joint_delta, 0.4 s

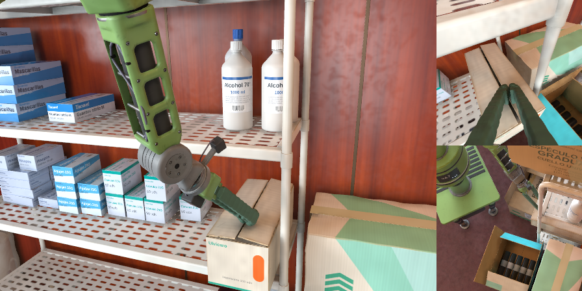R joints -44 55 108 -151 32 -11, 653 447 936, 68 29 -68, 40 -92 0, 0. Torso joints 117. Camera 287 -228 1361, 38 87 -30, 91 -41 -4

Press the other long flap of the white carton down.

R496521488489509513500
